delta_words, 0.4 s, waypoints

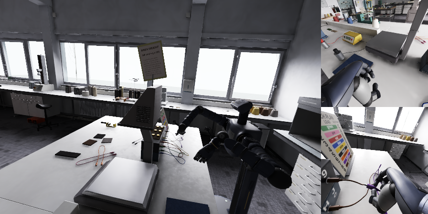R 229 641 1338, -32 88 34, 58 -10 81, 1, tips 18 34 107, 19 57 108, 6 45 63, -10 43 56, -22 41 51. L 284 540 790, -26 88 41, 73 -10 67, 7, tips 17 -32 107, 18 -63 108, 6 -44 74, -10 -40 66, -22 -39 59. Base. Camera 761, 2 25 97, 100 -7 0

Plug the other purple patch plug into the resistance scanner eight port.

R left 49 up 4 near 1 ccw 21 tipright 1 close 1t500505498i501495497m500500500r500500500l500500500 L right 0 open 1t500500500i500500500m500500500r500500501l500500500 B500500500
